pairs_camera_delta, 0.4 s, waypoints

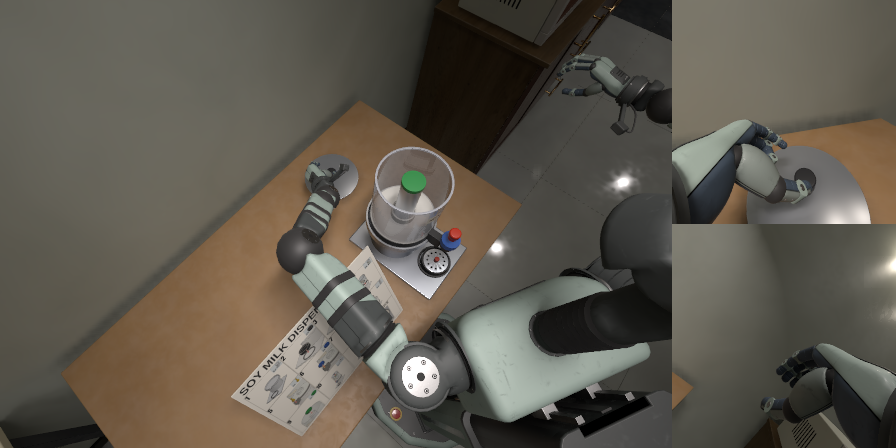R 541 -336 818, -52 -15 84, -47 -78 -42, 32, tips 12 16 104, 18 62 105, 4 61 105, -10 62 102. L -32 -176 1107, 40 -29 87, 85 47 -24, 33, tips 12 -8 104, 13 -71 105, 5 -36 63, -9 -34 56. Base. Camera 1030, -3 -41 -91

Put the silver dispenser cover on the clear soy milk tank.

R: position x=+0 y=+0 z=+0 grip=+1 thumb thumb_x=+0 thumb_y=-1 thumb_z=+0 index index_x=+0 index_y=+0 index_z=+0 middle middle_x=+0 middle_y=+0 middle_z=+0 ring ring_x=+0 ring_y=+0 ring_z=+0 | L: position x=+12 y=+6 z=+54 rotation rx=-0.1 ry=+0.0 rz=-0.1 thumb thumb_x=+0 thumb_y=+0 thumb_z=+0 index index_x=+0 index_y=+0 index_z=+0 middle middle_x=+0 middle_y=+0 middle_z=+0 ring ring_x=+1 ring_y=+0 ring_z=+0 | base forward=+0 left=+0 turn_left=+0.0
